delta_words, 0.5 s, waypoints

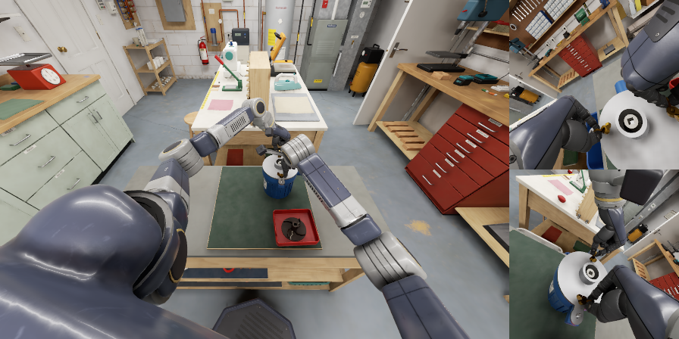R 121 495 457, 0 100 0, 21 0 98, 0, tips 15 37 125, 17 50 125, 6 43 70, -10 40 62, -21 40 56. L 110 494 589, 0 100 0, -97 0 -25, 0, tips 15 -40 124, 16 -54 126, 6 -44 70, -10 -40 62, -21 -40 56. Base. Head 31 46. Camera 686, 0 72 69, 100 0 0

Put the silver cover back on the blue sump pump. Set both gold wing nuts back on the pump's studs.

R up 17 near 3 cw 1t502514495i501494497m500500495r500501495l500501497 L up 18 away 3 tipaway 0t501489496i502511496m500500494r500499494l500499496 B500500500
